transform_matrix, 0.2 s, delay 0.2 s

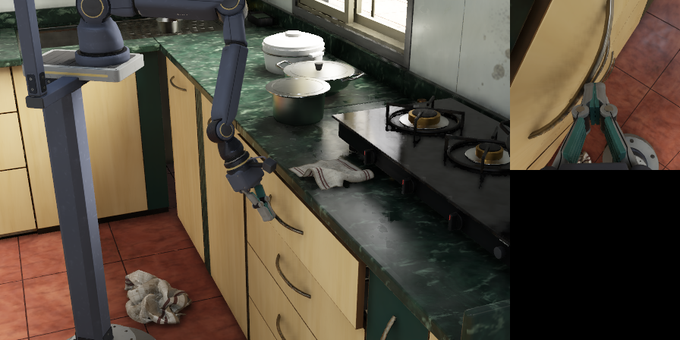R 554 -112 63, 47 1 -88, -33 -92 -18, 0. Camera 942 -1548 837, -25 88 -41, 96 27 -2
matrix: 0.817 -0.333 0.471 0.554 -0.380 -0.925 0.006 -0.112 0.434 -0.184 -0.882 0.063; gripper: 0.000

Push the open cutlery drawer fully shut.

matrix: 0.828 -0.305 0.472 0.568 -0.355 -0.935 0.019 -0.101 0.435 -0.183 -0.882 0.062
